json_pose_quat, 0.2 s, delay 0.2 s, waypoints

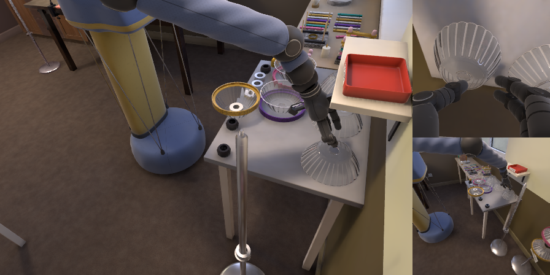R 1067 -264 843, 50 13 -86, -26 97 0, 50, tips 0 -37 177, 15 35 178, -15 36 178. Base. Camera 1082 -972 1500, -42 56 -71, 85 51 -10
{"arm": {"position": [1.067, -0.264, 0.843], "rotation": [0.264, -0.125, 0.956, 0.035], "gripper": 0.050, "thumb": [0.000, -0.037, 0.177], "index": [0.015, 0.035, 0.178], "middle": [-0.015, 0.036, 0.178]}, "base": [0.000, 0.000, 0.000]}

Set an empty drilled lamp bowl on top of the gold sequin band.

{"arm": {"position": [1.069, -0.263, 0.819], "rotation": [0.264, -0.121, 0.956, 0.030]}, "base": [0.000, 0.000, 0.001]}
